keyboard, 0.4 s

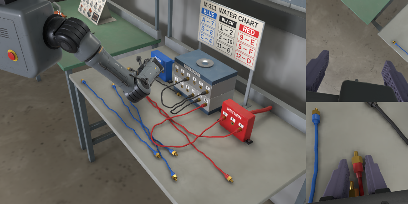R -118 962 1519, -36 71 61, 86 1 50, 29. L -655 455 1771, 0 100 0, 90 0 -44, 94. Base. Camera 1771, -1 59 80, 100 1 0

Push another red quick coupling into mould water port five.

R> f7
